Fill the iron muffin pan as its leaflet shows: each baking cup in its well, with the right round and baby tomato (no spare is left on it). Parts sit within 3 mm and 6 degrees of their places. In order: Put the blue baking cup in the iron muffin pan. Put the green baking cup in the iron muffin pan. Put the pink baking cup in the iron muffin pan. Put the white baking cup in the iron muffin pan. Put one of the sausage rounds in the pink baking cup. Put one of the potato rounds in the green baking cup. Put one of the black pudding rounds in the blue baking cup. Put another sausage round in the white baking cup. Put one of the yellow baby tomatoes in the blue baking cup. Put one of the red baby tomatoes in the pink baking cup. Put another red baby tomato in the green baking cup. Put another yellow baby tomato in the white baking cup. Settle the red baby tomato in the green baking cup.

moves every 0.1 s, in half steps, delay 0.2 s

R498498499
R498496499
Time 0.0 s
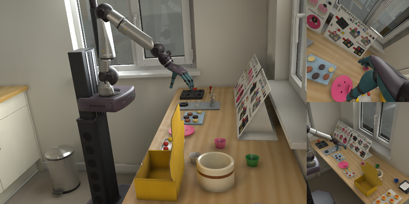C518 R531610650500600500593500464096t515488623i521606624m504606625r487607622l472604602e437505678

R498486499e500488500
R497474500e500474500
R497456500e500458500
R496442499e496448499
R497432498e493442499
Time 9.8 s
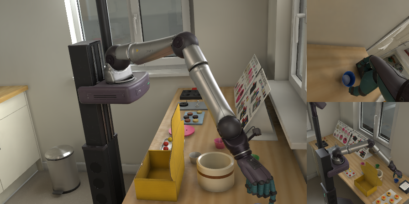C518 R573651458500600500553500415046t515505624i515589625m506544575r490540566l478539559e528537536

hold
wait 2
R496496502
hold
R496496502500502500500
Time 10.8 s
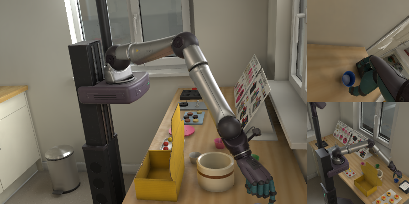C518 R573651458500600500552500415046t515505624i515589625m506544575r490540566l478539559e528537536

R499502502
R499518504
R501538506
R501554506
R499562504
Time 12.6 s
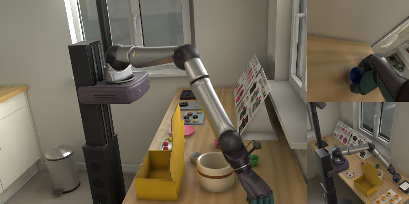C518 R574664458500600500552500415037t515511625i515582626m506544574r490540566l478539559e528548534

R498446509500498500500t500508499i500493499m500500497r500500497l501500497e503452510
R497416526500494500500i501493500m500500497r500500497e494412508
R495398547500490500500m500500497r500500497l500500498e479380504
R493390573500486500500i501492500m500500497r500500497l500501498
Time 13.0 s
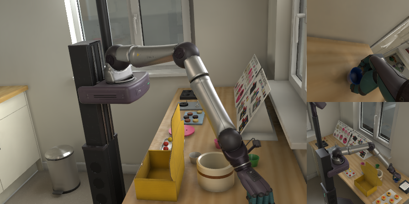C518 R574659459500600500553500415033t515514624i515580625m506544571r490540563l479539556e528541535

R494394597500482500500
R494404617500480500500m500500497r500501498l500501498
R495416632502478501500
R493430640502476501500
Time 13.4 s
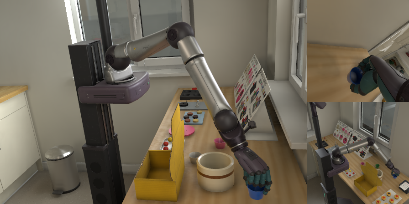C518 R573643470500600499558499419033t515514624i515579626m506544567r490540559l479540553e520519534

R493442647502476501500m500501499r500501499l500501500
R493454650500476500500
R493462653500476500500e460444512
R493472653500474500500e470458512
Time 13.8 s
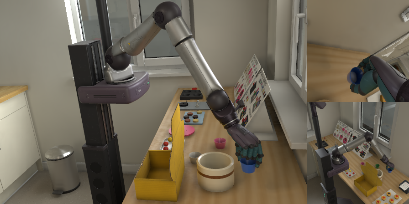C518 R572633491500600499568500426033t515514624i515579626m506544565r490541558l478541552e511505535

R492482655502474501500
R492492655503476500500
R492502655503478500500
R492516652501478498500
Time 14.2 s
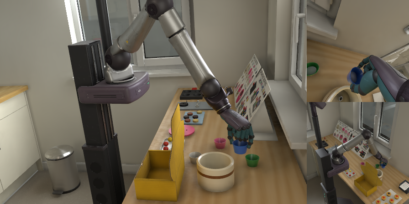C518 R572628515500600499577500436034t515514624i515579626m506545565r490542558l478541552e508498538

R491526646500480500500e530518514
R492540629500484500500
R493546609500486500500
R495548580
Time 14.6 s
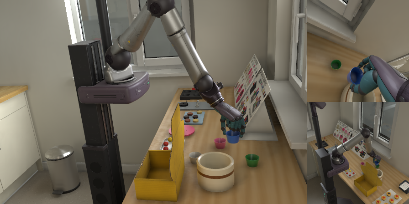C518 R571631538500600499584500445034t515514624i515579626m506545565r490542558l478541552e511500540

R496542556t502508500i500493499r499501499
R496528530
R498514516501498498500
hold
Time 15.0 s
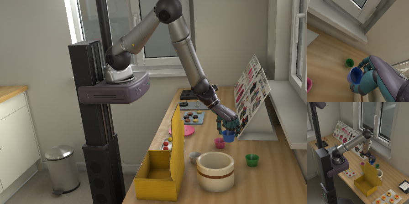C518 R570638551500600499586500449034t516514624i515579625m506545565r490542557l478541552e517507540

hold
R497500500t500507499
hold
B500501500
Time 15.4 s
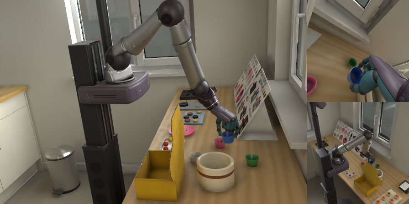C518 R570640552501600500587499450034t516514625i515580625m506545565r490542557l478541552e517507540

B498507500
B494518501
R498498503499500502500 B491530501
Rt499507499 B488541502
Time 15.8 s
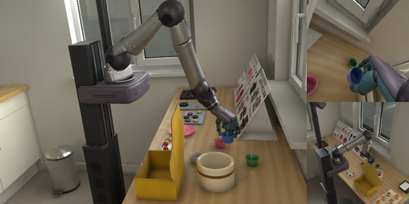C518 R570640554501600500587500450034t516514624i515579625m506545565r490542557l478541552e517508543

B485550502
B483556502
B482560502
B481563502
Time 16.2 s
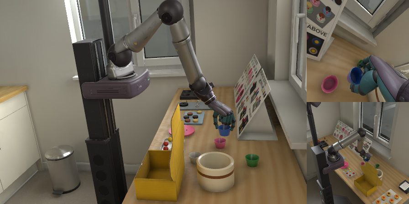C518 R571640577500600500587500451034t515514624i515579625m506545565r490542557l478541552e518507565

B481564502
B482562502
B483558503
B484551502
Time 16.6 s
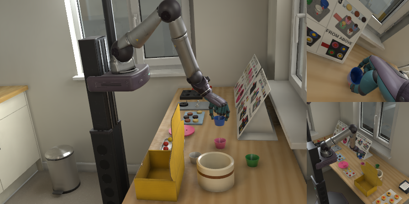C518 R571640606500600499587500451034t515514624i515579625m506545565r490542557l478541552e519507594

B486543502
B490534501
B493524501
B496512500
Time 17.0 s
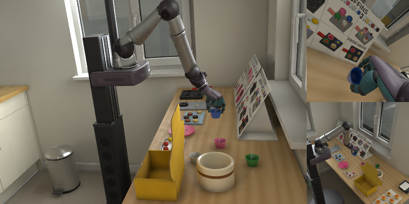C518 R571640627500600499587500452034t515514624i515579625m506545565r490542557l478541552e519507614

hold
hold
hold
hold
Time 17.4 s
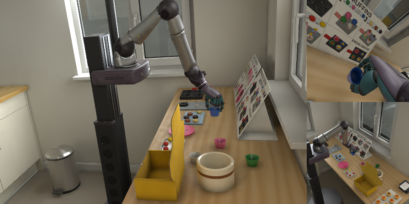C518 R571640629500600500587500451034t515514624i515579625m506545565r490542557l478541552e519507617

hold
hold
hold
R497496500
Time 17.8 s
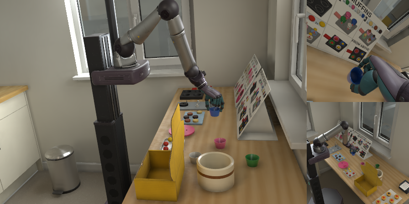C518 R571640630500600500588500452034t515514624i515579625m506545565r490542557l478541552e519507617

R498484506
R498468516500498500500
R497450533500494500500
R496436553500490500500
R497430582500486500500
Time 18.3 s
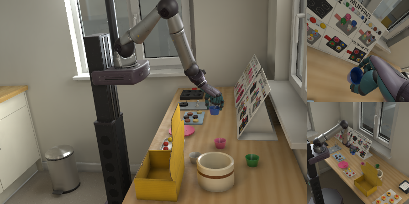C518 R571636632500600500588500452034t515514624i515579625m506545565r490542557l478541552e518504620

R495432606500482500500
R495440626500478500500e495452570
R493450637500474500500
R494462643500472500500
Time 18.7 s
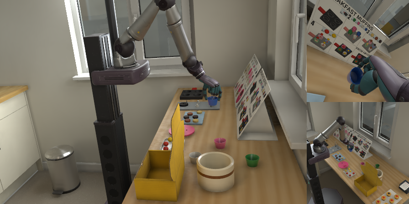C518 R571626646500600499592500460034t515514624i515579625m506545565r490542557l478541552e516494630

R493470647500472500500
R494480649500470500500
R493486650502470501500e525502566
R493492650502468501500
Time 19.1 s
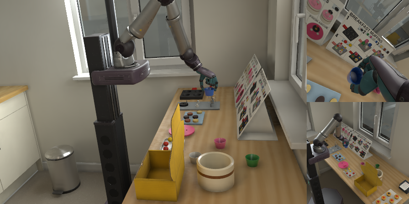C518 R571621669500600499597500474034t515514624i515579625m506545565r490542557l478541552e518491641

R493496650502468501500
R491502649501466498500
R493506650501466498500
R491510649501466498500e536532567
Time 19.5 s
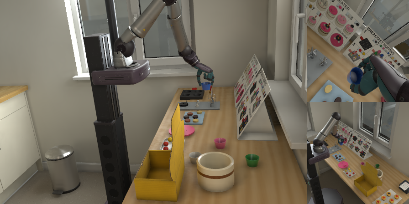C518 R570620695500600500600500494034t515514624i515579625m506545565r490542557l478541552e523492651

R494512649500466500500e535538569
R491518649502466501500
R493520647502466501500
R491526646501468498500
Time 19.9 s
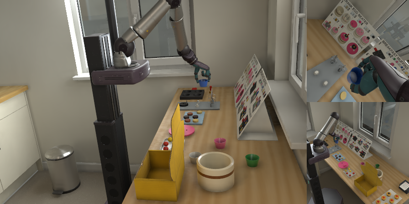C518 R570622716500600499600500510034t515514624i515579625m506545565r490542557l478541552e528498662

R491528646501468498500
R491534646501468498500
R492538645501470498500e524566583
R493544640501470498500
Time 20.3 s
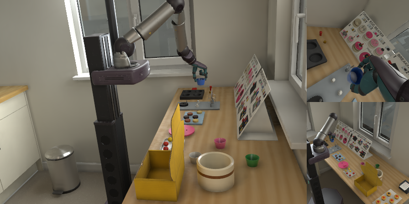C518 R569627739500600500596500527034t515514624i515579625m506545565r490542557l478541552e532505675

R495550639501472498500
R494556636500474500500
R494564630502476501500
R493568615501480498500
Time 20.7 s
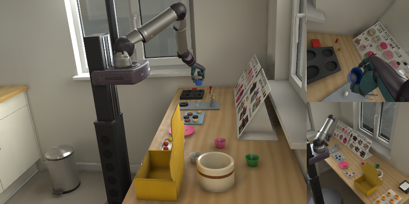C518 R568635761500600500591500542034t515514624i515579625m506545565r490542557l478541552e535517689

R493568596501482498500
R494560572501488498500
R496550550501492498500
R498532529
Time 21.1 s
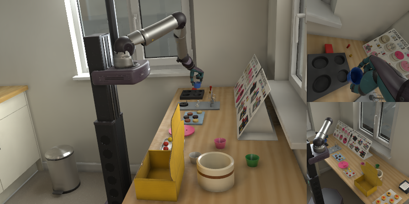C518 R568645778500600499586501551034t515514624i515579625m506545565r490542557l478541552e535529701

hold
hold
R497500500
hold
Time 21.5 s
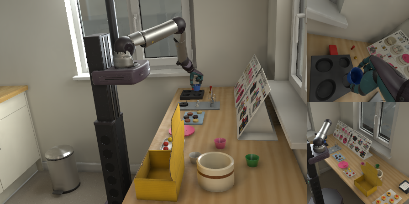C518 R568649781500600500585500552034t515514624i515579625m506545565r490542557l478541552e535534704

hold
hold
hold
R498498496
R497498495
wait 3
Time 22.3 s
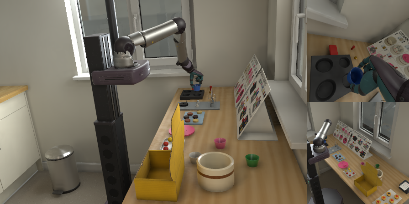C518 R568650781500600500585500552034t515514624i515579625m506545565r490542557l478541552e535534704

hold
R498514496
R498532493
R498552493e508548503
R498562493
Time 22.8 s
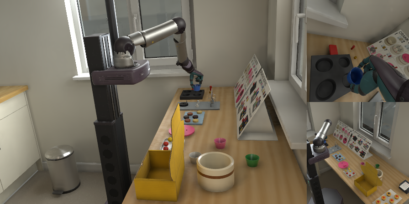C518 R568651781500600500585500552034t515514624i515579625m506545565r490542557l478541552e535535704

R497558495
R498546496
R497528498
hold
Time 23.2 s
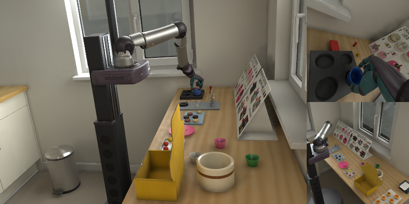C518 R568660780500600500585500552034t515514624i515579625m506545565r490542557l478541552e536543705

hold
hold
hold
Rt500506500i500494500
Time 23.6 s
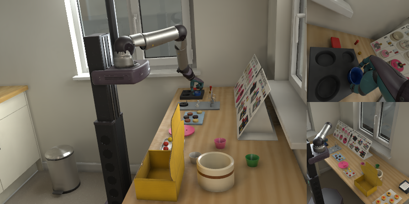C518 R568663780500600500585500552034t515514624i515579625m506545565r490542557l478541552e536545705

Rt500502500i500498500
Rt500499500i500501500
Rt500497500i500503500
Rt500495500i500505500
Rt500492500i500508500m500499504r500499504l500499502
Rt500495500i500506500m500499507l501498505
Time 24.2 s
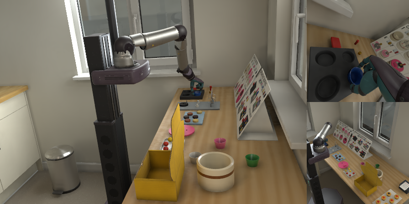C518 R568663780500600500585500552037t515511624i515582625m506545565r490542557l478541552e536545705

Rm500499507
R498494499m500500505r500500502l500500503
R498476499r500500502l500500502
R498454496r500500502l500500502
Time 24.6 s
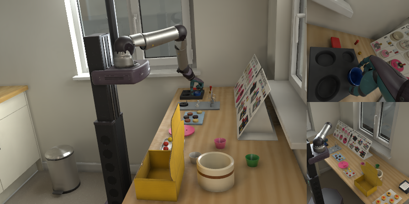C518 R568663780500600500585500552046t515505624i515589626m506543572r490541561l479540557e536544705

R499424479500502500500m500500501r500500502
R502404456500506500500r500500502
R506394428500510500500
R507396404500514500500r500499501
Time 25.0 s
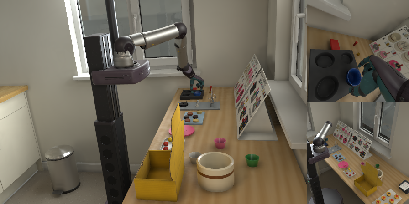C518 R568655779500600500586500552046t515505624i515589626m506544574r490541564l478540559e536536702

R508406387500516500500r500499501e502402414
R510416375499516502500e498408406
R510426368499516502500
R511436361499518502500
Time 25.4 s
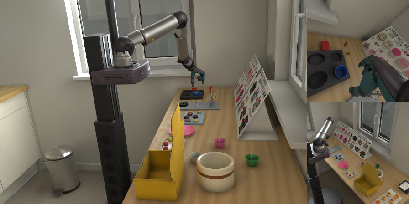C518 R570640765501600500589499545046t515505624i515589626m506544574r490540566l478540559e536520689

R512444356500518500500
R512452353500520500500
R513458352500520500500e478442406
R513464352499520502500e474448408
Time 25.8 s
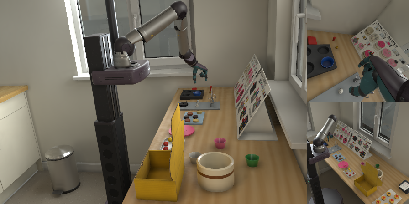C518 R572629741500600501593499536046t515505624i515589626m506544574r490540566l478540559e534508674

R511468351499520502500e471454408
R513472349499522502500
R513476349500522500500
R513480349500522500500
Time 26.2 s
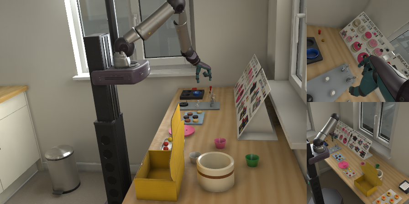C518 R574624721500600500596500527046t515505624i515589626m506544574r490540566l478540559e530500659

R513482349500522500500
R514484348500522500500e461476420
R511488348500524500500e463482422
R512490346500524500500e461486423
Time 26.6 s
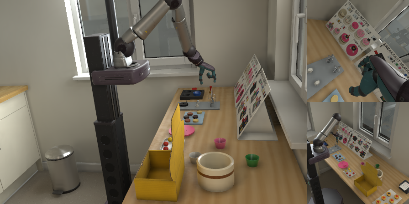C518 R577621697500600500599500515046t515505624i515589626m506544574r490540566l478540559e524495647

R512494346500524500500e462488429
R512496346500524500500e463492435
R514498348500524500500e464496439
R514498348498524499500e466500440
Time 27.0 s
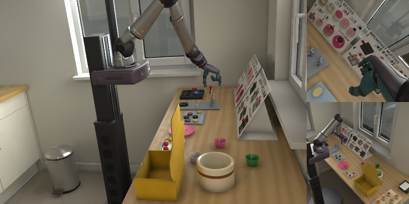C518 R579620674500600501600500502046t515505624i515589626m506544574r490540566l478540559e518493635

R512502346497524500500e468504444
R514504348498524499500e471506446
R512506346500524500500e476510450
R513508349500524500500e480514454
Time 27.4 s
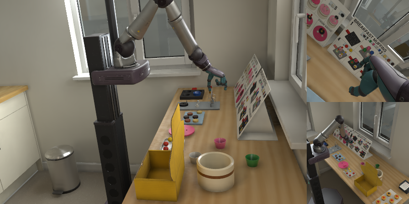C518 R582620650500600500599500489046t515505624i515589626m506544574r490540566l478540559e513493626

R513510349500522500500
R513514349500522500500
R513516349500522500500
R513518349500522500500
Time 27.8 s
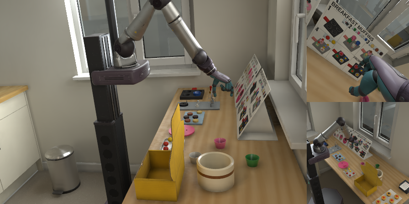C518 R584622627500600500597500477046t515505624i515589626m506544574r490540566l478540559e510496619

R513522349498522499500
R514524350498522499500
R513528352498522499500
R513530352500520500500
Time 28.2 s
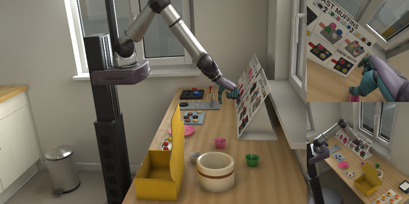C518 R587625603500600500594500466046t515505624i515589626m506544574r490540566l478540559e511501614

R513534355500520500500
R513538355498518499500
R514542358498518499500
R512548359498518499500
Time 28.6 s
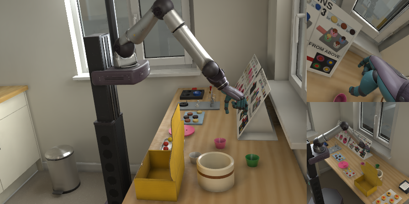C518 R589630580500600501590501455046t515505624i515589626m506544574r490540566l478540559e515509611

R511554363498516499500e547602489
R512562369498516499500e544614489
R511564383498512499500
R510564401498512499500
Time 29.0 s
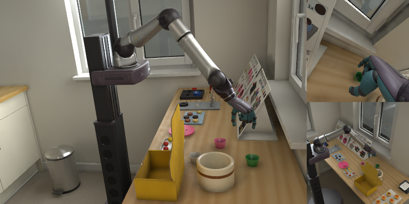C518 R591638558500600501585501447046t515505624i515589626m506544574r490540566l478540559e522524609

R506558425
R505550448498506499500
R502532468
hold
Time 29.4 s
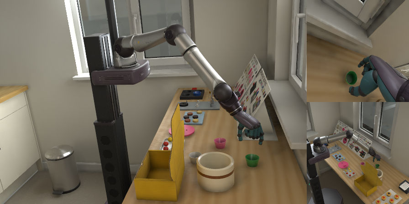C518 R593648542500600501582501442046t515505624i515589626m506544574r490540566l478540559e525540607

hold
hold
hold
hold
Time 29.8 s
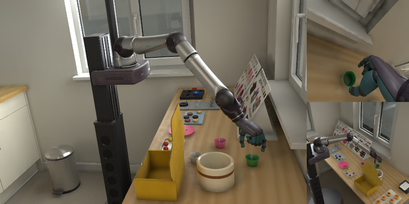C518 R593651539500600500581500442046t515505624i515589626m506544574r490540566l478540559e525544606

hold
R498500503
R499500504
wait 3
R498514503
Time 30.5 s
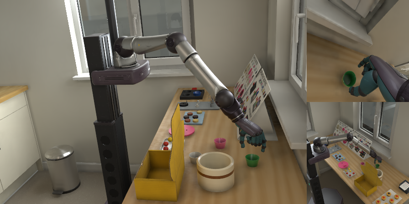C518 R593651540500600500581500441046t515505624i515589626m506544574r490540566l478540559e525544606

R496530505
R496550505
R498558503
R496554502
R497544500
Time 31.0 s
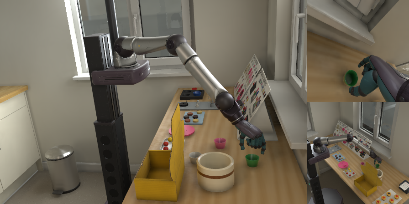C518 R593658540500600500581500442046t515505624i515589626m506544574r490540566l478540559e525550606

R499528502
hold
hold
hold
